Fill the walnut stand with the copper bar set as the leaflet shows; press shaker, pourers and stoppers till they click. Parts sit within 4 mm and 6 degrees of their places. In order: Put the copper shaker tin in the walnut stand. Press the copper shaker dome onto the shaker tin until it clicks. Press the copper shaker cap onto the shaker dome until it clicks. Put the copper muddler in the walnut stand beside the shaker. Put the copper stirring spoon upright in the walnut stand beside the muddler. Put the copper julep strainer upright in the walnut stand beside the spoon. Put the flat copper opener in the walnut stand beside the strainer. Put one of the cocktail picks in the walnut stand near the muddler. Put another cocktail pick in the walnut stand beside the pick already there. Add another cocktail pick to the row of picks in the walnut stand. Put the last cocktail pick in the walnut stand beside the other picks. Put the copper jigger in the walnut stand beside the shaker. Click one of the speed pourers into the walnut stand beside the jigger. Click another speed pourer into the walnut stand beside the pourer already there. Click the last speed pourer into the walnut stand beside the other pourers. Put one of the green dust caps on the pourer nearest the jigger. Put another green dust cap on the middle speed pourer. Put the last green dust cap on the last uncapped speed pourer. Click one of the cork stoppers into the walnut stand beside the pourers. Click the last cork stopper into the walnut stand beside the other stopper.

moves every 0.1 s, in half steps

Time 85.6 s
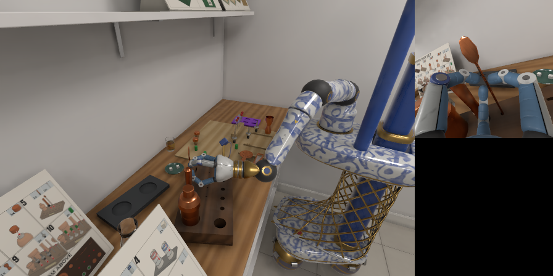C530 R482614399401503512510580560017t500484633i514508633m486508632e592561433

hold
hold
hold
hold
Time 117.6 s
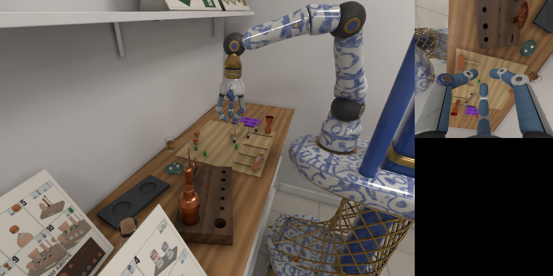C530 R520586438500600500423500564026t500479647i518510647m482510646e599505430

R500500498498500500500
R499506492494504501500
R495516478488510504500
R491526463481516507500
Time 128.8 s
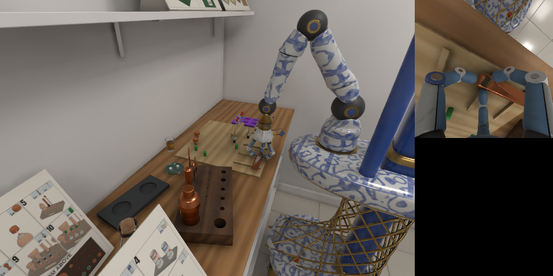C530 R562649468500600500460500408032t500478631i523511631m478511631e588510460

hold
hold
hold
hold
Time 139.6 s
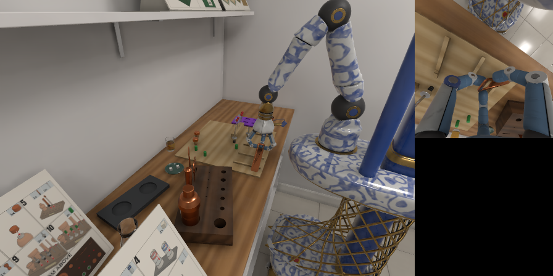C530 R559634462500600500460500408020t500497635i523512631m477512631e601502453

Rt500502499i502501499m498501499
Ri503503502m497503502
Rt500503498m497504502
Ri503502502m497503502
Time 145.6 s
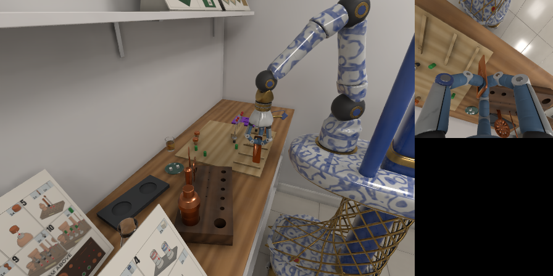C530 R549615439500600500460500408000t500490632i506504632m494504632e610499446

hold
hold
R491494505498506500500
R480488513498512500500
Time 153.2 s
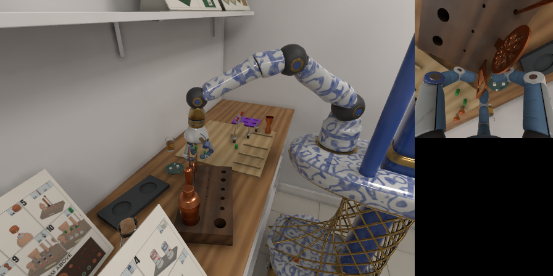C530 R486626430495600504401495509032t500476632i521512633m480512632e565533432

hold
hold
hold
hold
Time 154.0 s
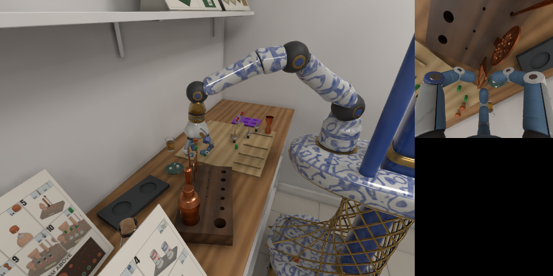C530 R486619430495600504401495509032t500476632i521512633m480512632e566531432

R508436517
R518448530
R523466539
R526482541
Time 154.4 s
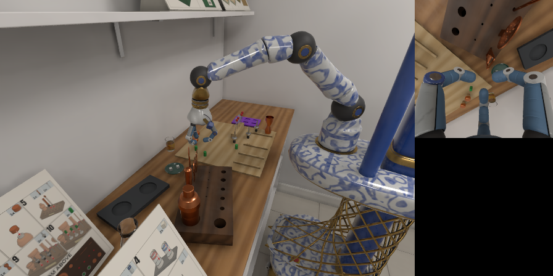C530 R490610436495600504401494509032t500476632i521512633m480512632e571524436

R520494532
R511498523
R506500511
hold
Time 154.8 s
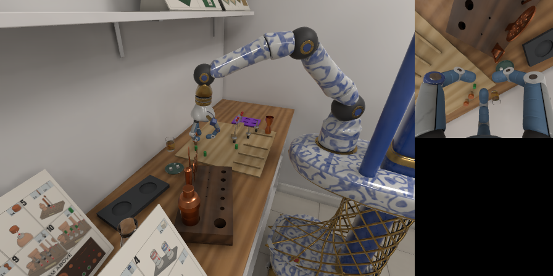C530 R492609440495600504401495509032t500476632i521512633m480512632e573521438

hold
hold
Rt500500501m499500501
Rt500493506i506503506m494504506
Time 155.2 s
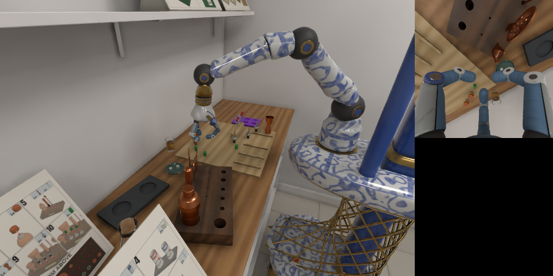C530 R492609440495600504401495509033t500476633i521512633m479512633e573521438

Rt500481512i521512514m479513514
Rt500459515i534520515m466520515
Rt500455509i539523508m461523508
Rt500464501
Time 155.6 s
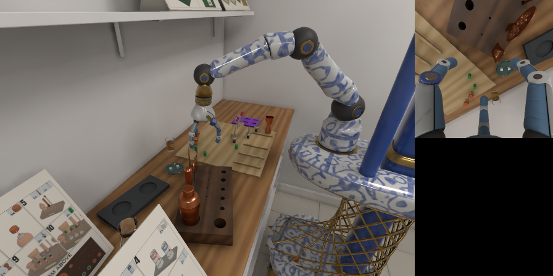C530 R492609440495600504401495509120t500431649i559534649m442534649e573521438

Rt500480497i518510497m482510497
Ri509505498m491505498
hold
hold
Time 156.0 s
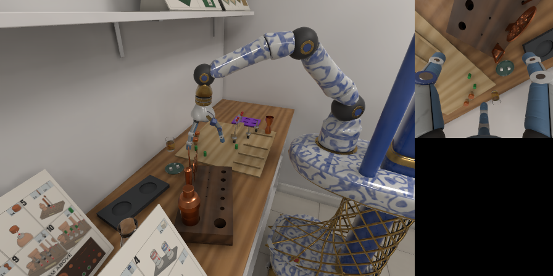C530 R492609440495600504401495509142t500418646i571541646m429541646e573521438

hold
R508496513t500510500i495497500m505497500
R516490528t500514500i490494500m510494500
R532482554498500500500t500512500i490494500m510494500e527474519
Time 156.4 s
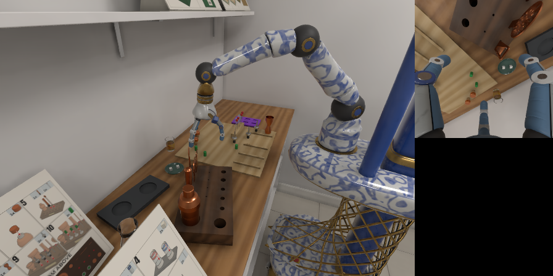C530 R495608444495600504401495509129t500429647i564537647m437537647e575520439

R545476577t500508500i490494500m510494500e536466529
R553472592496500501500t500506500i490494500m510494500e541462537
R556474597i490494500m510494500
R558476597498500498500t500505500i490494500m510494500
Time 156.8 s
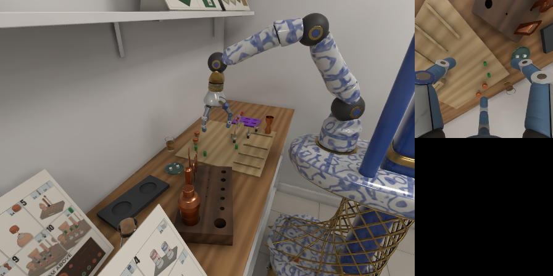C530 R504603461494600501401494509108t500436647i553531647m447531647e583512446

R558478599498500498500t500506500i490494500m510494500
R558480601498500498500t500507500i490494500m510494500
R558482599498500498500t500508500i490494500m510494500
R558486599498500498500t500508500i490494500m510494500
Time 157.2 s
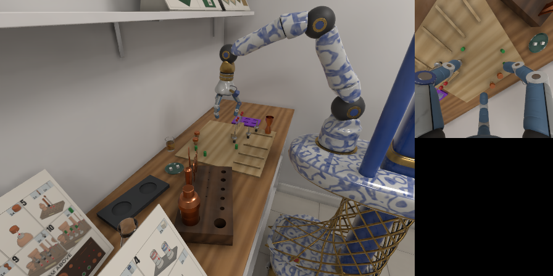C530 R518599484495600499401495509082t500445647i540523647m460523647e591507454

R560490601498500500500t500509500i490494500m510494500
R560498601498500500500t500508500i489494500m511494500
R558504599498500498500t500510500i489494500m511494500
R555520595498500498500t500512500i489494500m511494500
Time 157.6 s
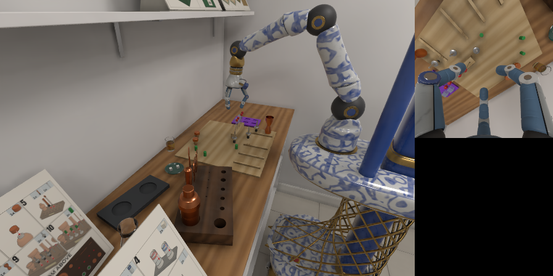C530 R530599505495600497400495509055t500457647i528516647m472516647e595506462

R550536588498500498500t500512500i489494500m511494500
R537552566t500512500i490494500m510494500
R521560537500500500500t500512500i495497500m505497500
R510550517t500512500i496498500m504498500
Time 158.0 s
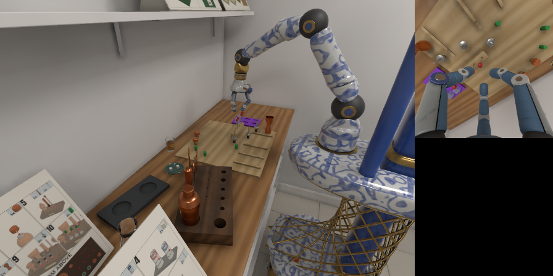C530 R537610516495600495400495508030t500472647i518510647m482510647e593509469

R505532505t500507500i498499499m502499499
R500514500t500503498i493496497m506496497
R500504500t500502500i499499500m501499500
Rt500502500i499499500m501499500
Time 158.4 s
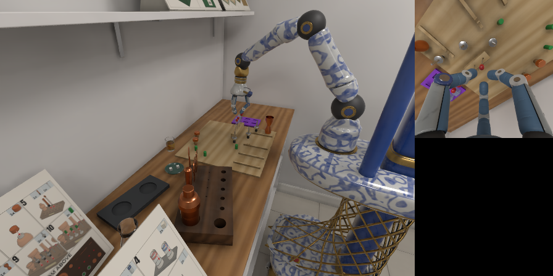C530 R537613517495600495400495508021t500478646i514508646m486508646e592510470

Rt500505499i497498498m504498498
R500500500t500501500i502501500m499501500
Rt500501500i499500500m501500500
Rt500503499i497498499m503498499
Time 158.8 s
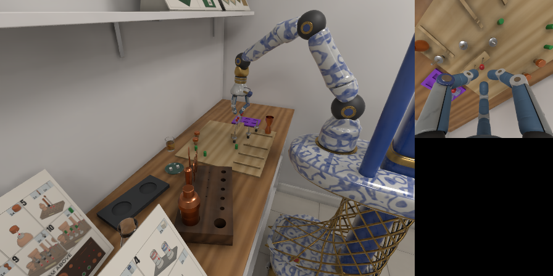C530 R537613517495600496400495508018t500480646i514508646m486508646e592510470

Rt500507497i491495496m508495496
Rt500500501i503502501m497502501
Rt500498502
Rm493504503
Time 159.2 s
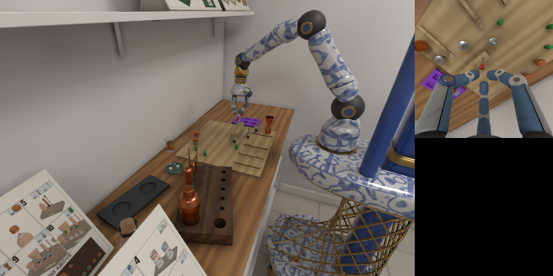C530 R537613517495600496400495508018t500482646i514508646m486508646e592510470

hold
hold
hold
hold
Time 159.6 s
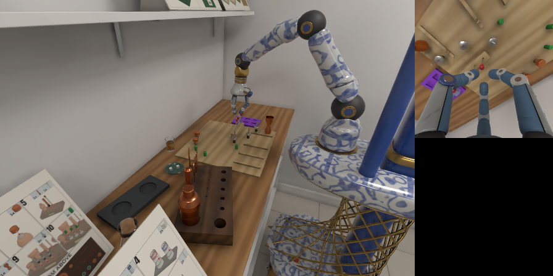C530 R537613517495600496400495508021t500481647i516509646m484509646e592510470

hold
hold
hold
hold
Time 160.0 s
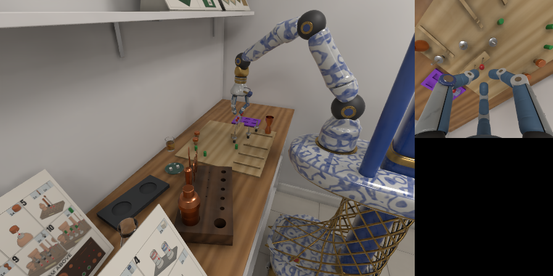C530 R537613517495600496400495508021t500481647i516509646m484509646e592510470

hold
hold
R500502500
R502506498500500502500
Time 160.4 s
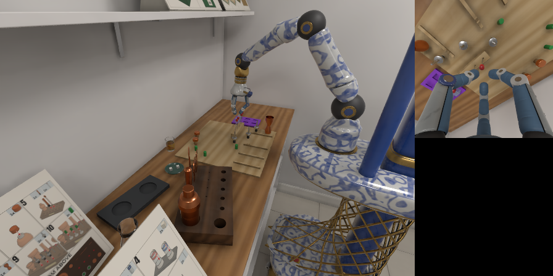C530 R537613517495600496400495508021t500481647i516509646m484509646e592510470

R502510498
R504512497500500502500
R502514500
R502514500500500502500
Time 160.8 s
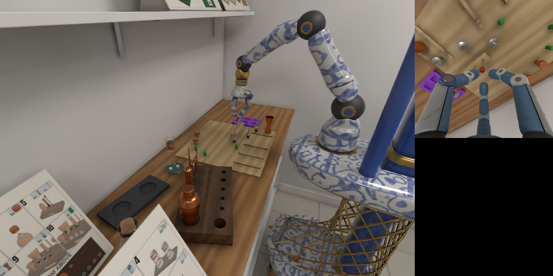C530 R537616517493600496401494508021t500481647i516509646m484509646e592510471

R502516500
R502516500
R500516500
R500516500
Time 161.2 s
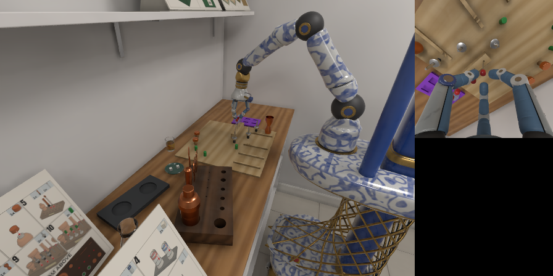C530 R538619517493600496401493508021t500481647i516509646m484509646e591511472

R500516500
R500516500e490504497
R500514500
R500512498
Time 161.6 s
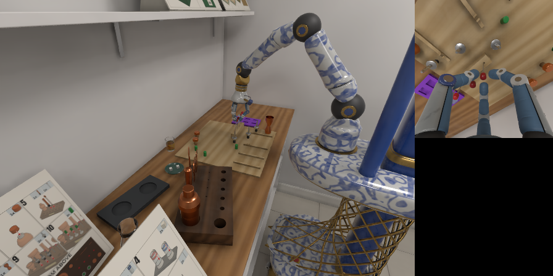C530 R538623516493600496401493508021t500481647i516509646m484509646e589512472

R500508500
R500506500
R500504500
hold
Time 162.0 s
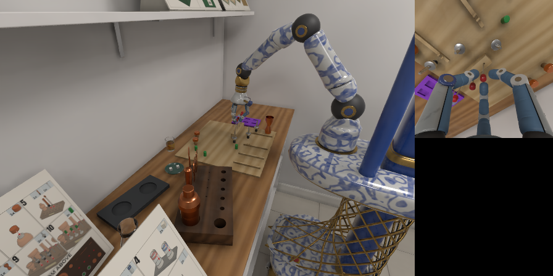C530 R538624516493600496401493508021t500481647i516509646m484509646e588513472

hold
Rt500503500i498499500m502499500
Rt500505500i496498500m504498500
Rt500505500
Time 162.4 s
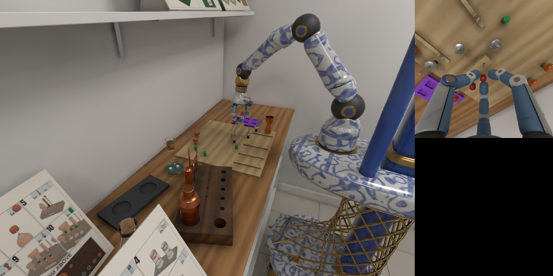C530 R538624516493600496401493508015t500485647i514508646m486508647e588513472

Rt500505500i496498500m504498500
Rt500505500i496498500m504497500
Rt500505500i496498500m504497500
Rt500502499i498499499m502499499
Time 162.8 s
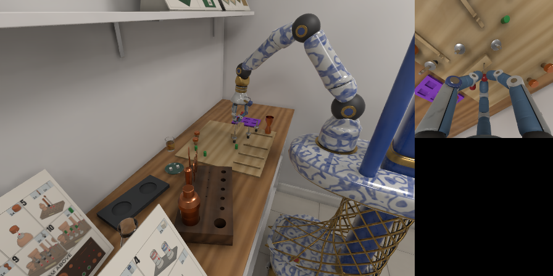C530 R538624516493600496401493508009t500489647i512507647m489507647e588513472

Rt500505497i494496496m506496496
Rt500508495i490494493m510494493
Ri489493493m511494493
Ri490494494
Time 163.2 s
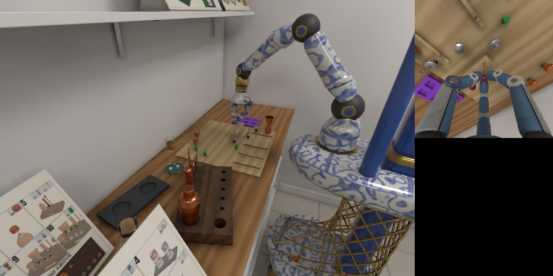C530 R538624516493600496401493508007t500489646i511506646m490506646e588513472

hold
Rt500508496
Rm510495495
hold
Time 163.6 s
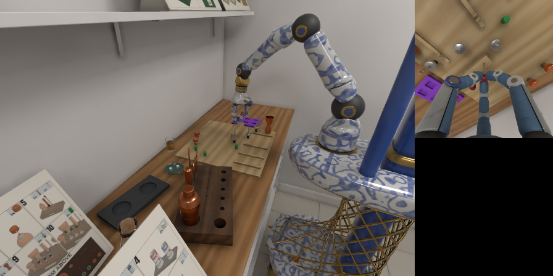C530 R538624516493600496401493508007t500489646i511506646m490506646e588513472

R500498500
R502486500
R502470502
R504452501
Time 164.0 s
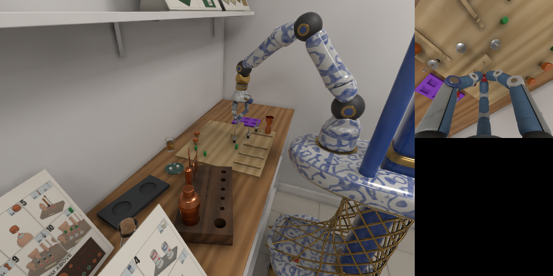C530 R538620517493600496401493508007t500489646i511507646m490506646e589511471

R504438497
R496426482
R487424461500498500500
R479430436502496498500
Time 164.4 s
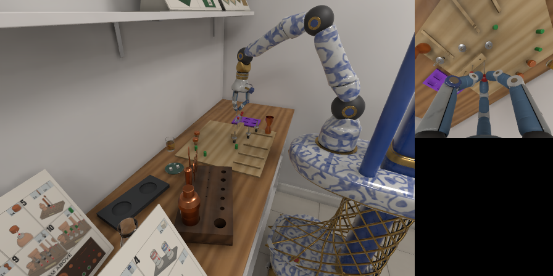C530 R536605511492600496401493508007t500489646i511507646m490506646e596506467

R473440419502496498500
R467452406500494498500
R466462402500494498500
R466470402500494498500
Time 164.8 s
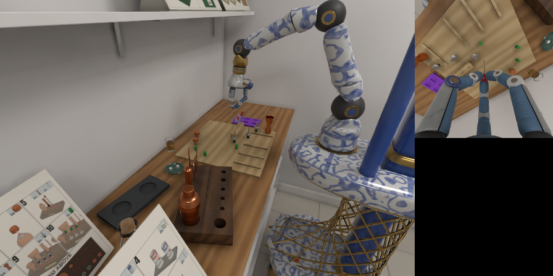C530 R531596494494600497400494504007t500489646i511507646m490506646e600503458

R466474398500494498500
R464478398500494498500
R464482398500494498500
R466486398500492498500
